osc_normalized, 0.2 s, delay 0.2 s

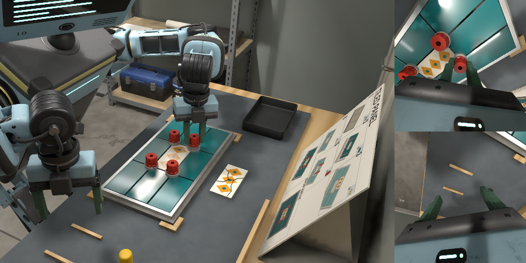R 441 -345 123, 1 0 -100, 82 58 1, 90. L 508 57 67, 0 0 -100, 79 62 0, 29. Base. Camera 873 -727 666, -34 76 -55, 90 44 4

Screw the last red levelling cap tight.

[0.000, 0.000, 0.000, 0.000, 0.000, 0.000, -0.64, 0.000, 0.000, 0.000, 0.000, 0.000, 0.000, 0.21, 0.000, 0.000, 0.000]
